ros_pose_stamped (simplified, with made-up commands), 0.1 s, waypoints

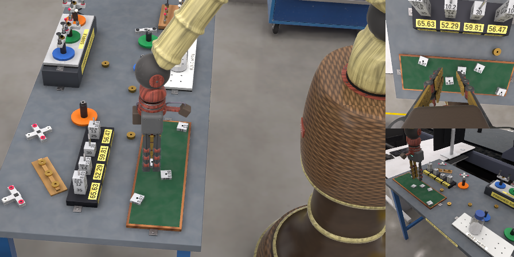R 617 195 73, 1 0 -100, 8 -100 0, 37. Camera 528 1379 1231, -1 -75 -66, -100 -3 4
pose: {position: {x: 0.6174, y: 0.1951, z: 0.0729}, orientation: {x: -0.999, y: -0.042, z: -0.005, w: 0.002}}
gripper: {position: 0.0370}

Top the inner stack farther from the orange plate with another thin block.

pose: {position: {x: 0.5810, y: 0.1945, z: 0.0596}, orientation: {x: -0.998, y: -0.055, z: -0.001, w: 0.002}}
